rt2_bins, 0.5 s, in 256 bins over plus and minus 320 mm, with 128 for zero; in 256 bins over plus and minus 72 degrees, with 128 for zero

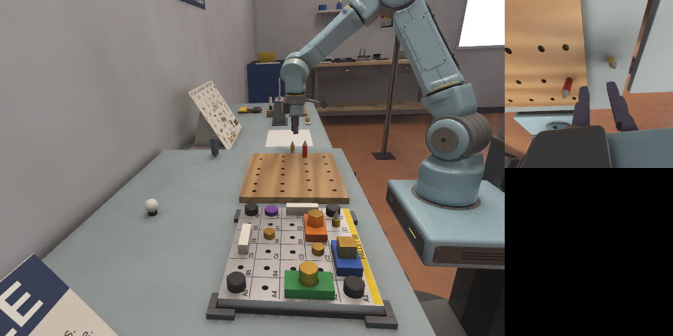R 474 -178 80, 0 0 -100, 18 -98 0, 24. Base. Camera 489 820 359, 13 -92 -38, -99 -12 -5

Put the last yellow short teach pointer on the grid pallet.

0 131 115 118 128 128 112 169 128 128 128
